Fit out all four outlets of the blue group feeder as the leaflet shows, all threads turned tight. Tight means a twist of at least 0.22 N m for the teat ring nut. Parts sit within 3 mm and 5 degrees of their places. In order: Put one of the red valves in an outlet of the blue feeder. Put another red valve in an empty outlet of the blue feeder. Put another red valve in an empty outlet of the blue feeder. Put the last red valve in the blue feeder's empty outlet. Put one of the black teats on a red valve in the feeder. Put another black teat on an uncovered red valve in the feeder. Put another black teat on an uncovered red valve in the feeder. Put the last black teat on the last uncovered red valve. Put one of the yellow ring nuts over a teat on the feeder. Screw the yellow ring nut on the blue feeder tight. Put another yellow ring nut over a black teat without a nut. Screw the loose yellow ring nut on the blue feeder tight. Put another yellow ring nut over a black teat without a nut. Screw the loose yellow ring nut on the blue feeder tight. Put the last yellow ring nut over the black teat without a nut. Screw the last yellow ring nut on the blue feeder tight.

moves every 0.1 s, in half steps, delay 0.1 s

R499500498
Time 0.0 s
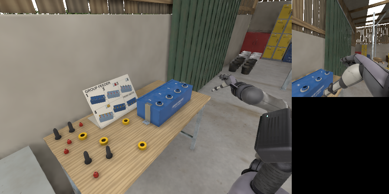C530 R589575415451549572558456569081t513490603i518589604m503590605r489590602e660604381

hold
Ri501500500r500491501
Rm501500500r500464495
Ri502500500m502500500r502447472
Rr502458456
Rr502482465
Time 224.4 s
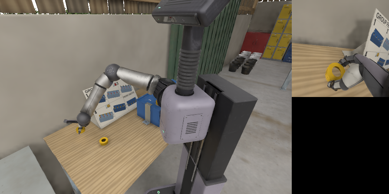C530 R394655423462592496492501600046t513506605i520565605m505564605r492534551e457564426

R528352481502490499500r500500498
R536356474502488499500
R546362468502484499500
R557368462500482500500r500501499
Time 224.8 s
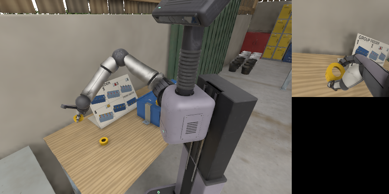C530 R399629420462592494485500599046t513506605i520565606m505564605r492534549e467547433

R569384454500478500500
R576404448500476500500e570454532
R573432447500478500500r499501499e556468525
R562458455500480500500
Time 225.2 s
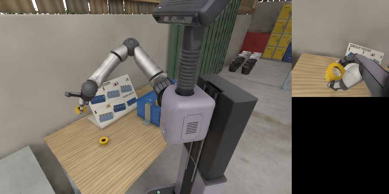C530 R411610412463592489472500596046t513506605i520565606m505564605r492535548e480535439

R539480472
R519494486502494499500
hold
hold
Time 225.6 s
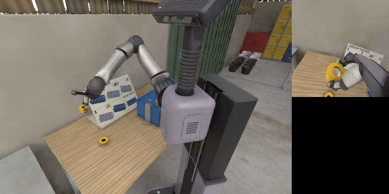C530 R417606407464592487465500594046t513506605i520565606m505564605r491536547e486532441

R500498497
hold
B497498495
B493495486
B488491475
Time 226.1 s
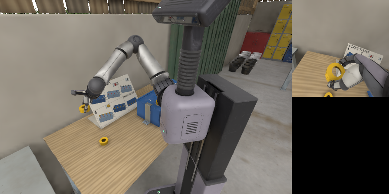C530 R417606408464593487466500594046t513506605i520565606m505564605r491536547e486532442

R505498503498500501500 B483488465
B478485456
B474483449
B470480441
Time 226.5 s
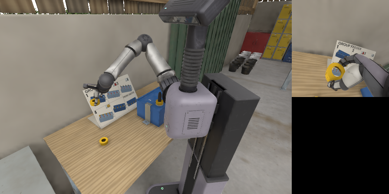C530 R428606427463592491476500597046t513506605i520565606m505564605r491536547e501532454

B467478435
B464477429
B462476425
B460476423
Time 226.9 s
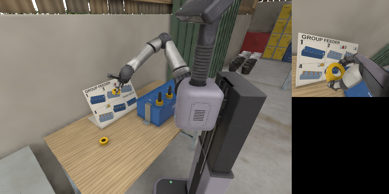C530 R456606460462592498495500600046t513506605i520565606m505564605r491536547e531532472

B460475422
B460475422
B461475423
B462476425
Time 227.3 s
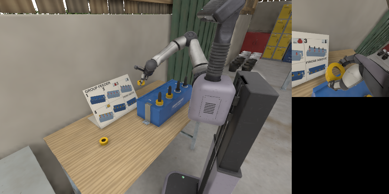C530 R497606492462592507519500598046t513506605i520565606m505564605r491536547e573532485

B464477429
B467479435
B471481442
B474483449
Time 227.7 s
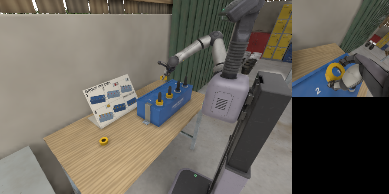C530 R540606512465592515540500592046t513506605i520565606m505564605r491536547e613532489

B478485457
B483488466
B489492475
B494496485
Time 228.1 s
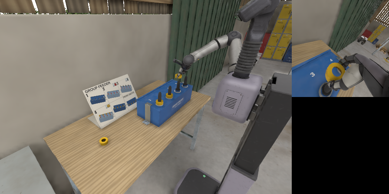C530 R569606519467592520552500585046t513506605i520565606m505564605r491536547e638532486

hold
hold
hold
hold
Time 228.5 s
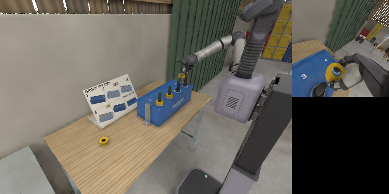C530 R574606520468592521554500584046t513506605i520565606m505564605r491536547e642532486

hold
hold
Rt502519498
hold
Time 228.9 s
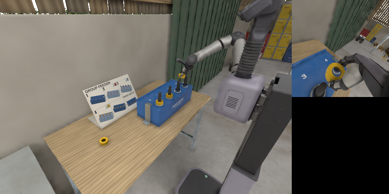C530 R574606520468592521554500584046t513506605i520565606m505564605r491536547e642532486

hold
R484502485500492500500
R470504471500486500500
R465512469500484500500
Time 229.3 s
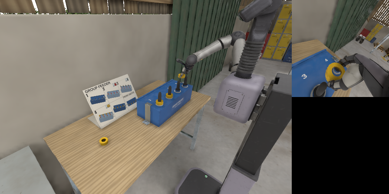C530 R573606520468592520553500585046t513506605i520565606m505564605r491536547e641532486

R473516475500486500500
R485514486500490500500
hold
R499500496
